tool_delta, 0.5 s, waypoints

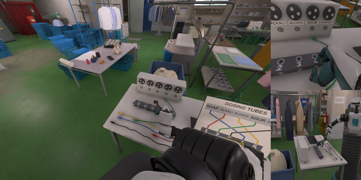R 193 639 436, -31 86 40, 80 0 61, 12, tips 18 28 107, 17 66 108, 6 44 75, -10 40 66, -21 39 60. Base. Head -36 42. Camera 1517, 0 68 74, 100 0 0

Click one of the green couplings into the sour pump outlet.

R476429493525491448499t500500500i500500501m500500500r500500500l500499500
